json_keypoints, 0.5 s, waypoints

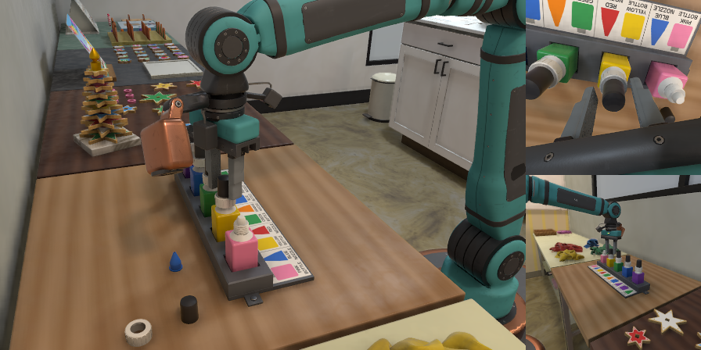R 696 187 121, 0 0 -100, -61 79 0, 40. Base. Camera 717 821 454, -11 -89 -44, -99 12 2
{"arm": {"points": [695.6, 187.3, 241.5, 713.8, 163.6, 121.5, 677.3, 211.2, 121.5]}, "base": [0.0, 0.0, 0.000]}

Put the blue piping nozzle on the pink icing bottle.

{"arm": {"points": [743.4, 212.5, 229.9, 765.7, 196.6, 109.9, 720.6, 228.1, 109.9]}}
